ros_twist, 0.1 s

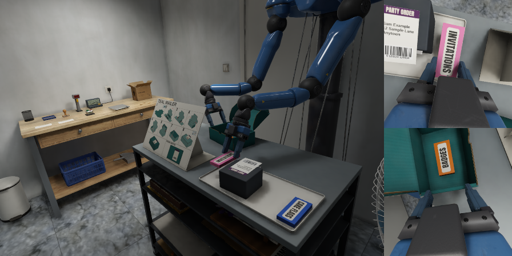R 508 -225 84, -3 54 -84, 100 5 0, 82. L 675 154 80, 48 13 -87, 26 -96 0, 53. Base. Camera 1144 865 500, -37 -87 -33, -90 42 -9

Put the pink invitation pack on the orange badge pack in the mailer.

right_twist: {linear: {x: 0.000, y: 0.000, z: 0.000}, angular: {x: 0.00, y: 0.00, z: 0.00}}
right_gripper: {position: 0.082}
left_twist: {linear: {x: -0.048, y: -0.079, z: 0.112}, angular: {x: 0.00, y: 0.00, z: -0.44}}
left_gripper: {position: 0.051}
cmd_vel: {linear: {x: 0.000, y: 0.000}, angular: {z: 0.00}}
